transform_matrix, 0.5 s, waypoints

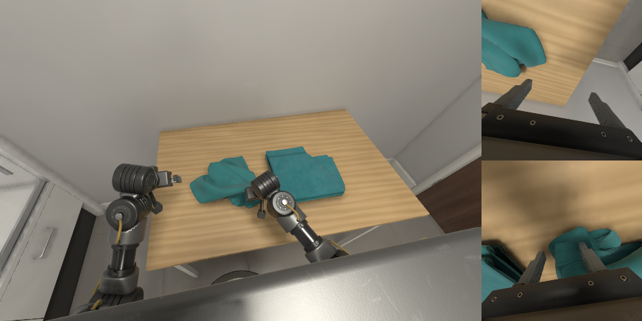R 460 -145 25, 26 0 -96, 0 100 0, 65. L 508 200 175, 47 0 -88, 0 100 0, 110. Base. Head -10 53. Camera 122 -13 762, 59 -11 -80, -18 -98 0
right matrix: -0.965 -0.003 0.264 0.460 -0.002 1.000 0.005 -0.145 -0.264 0.004 -0.965 0.025; gripper: 0.065
left matrix: -0.882 0.000 0.471 0.508 -0.001 1.000 -0.002 0.200 -0.471 -0.002 -0.882 0.175; gripper: 0.110
base: 0.000 0.000 0.000
head: -0.183 0.930

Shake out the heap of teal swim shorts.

right matrix: -0.965 -0.005 0.263 0.460 -0.004 1.000 0.001 -0.145 -0.263 0.000 -0.965 0.024; gripper: 0.049
left matrix: -0.883 0.000 0.470 0.508 -0.001 1.000 -0.001 0.200 -0.470 -0.002 -0.883 0.175
